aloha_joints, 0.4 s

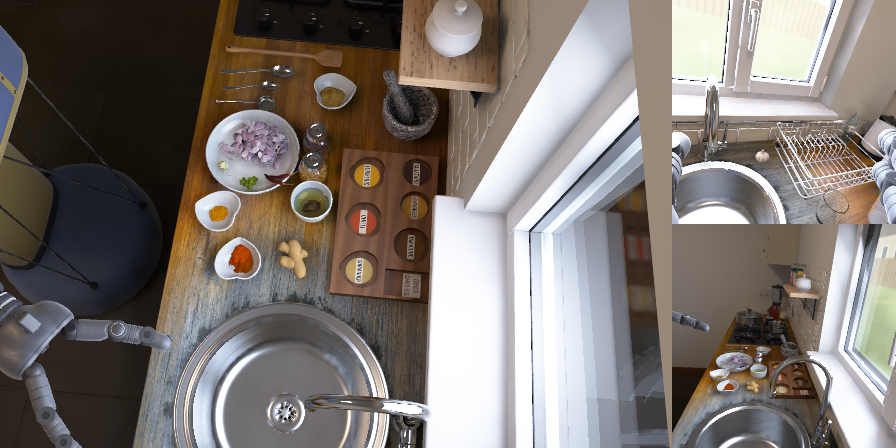R joints 13 111 6 139 -67 -45 -119, 653 -594 1331, 86 -44 -25, -40 -90 19, 152, tips 0 -92 177, 15 90 178, -15 90 178. Torso joints 673. Base. Camera 944 -640 2214, -1 35 -94, 100 9 2
[0.233, 1.943, 0.099, 2.433, -1.164, -0.790, -2.075, 1.00, 0.000, -0.092, 0.177, 0.015, 0.090, 0.178, -0.015, 0.090, 0.178, 0.673, 0.000, 0.000, 0.000]

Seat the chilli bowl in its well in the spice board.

[0.339, 1.857, -0.005, 2.430, -1.175, -0.751, -2.104, 1.00, 0.000, -0.092, 0.177, 0.015, 0.090, 0.178, -0.015, 0.090, 0.178, 0.673, 0.000, 0.000, 0.000]
